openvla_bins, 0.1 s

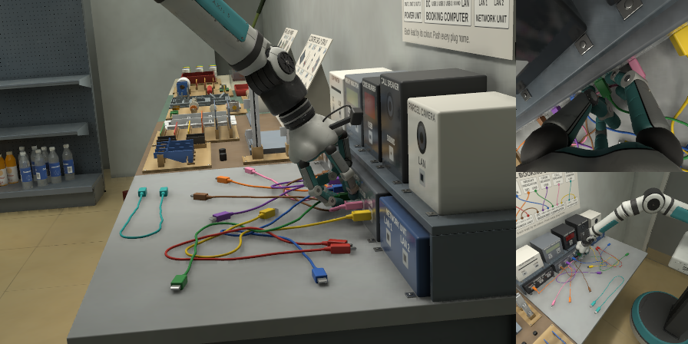R 157 33 1264, 54 81 23, -84 54 7, 44, tips 0 28 100, 20 -6 148, 21 22 147, -21 24 148, -19 -5 149. Base. Camera 379, -7 -97 -23

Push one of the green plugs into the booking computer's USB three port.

124 125 127 128 128 128 73 128 128 128 128 128 128 128 128 128 128 128 128 128 128 128 128 128 128
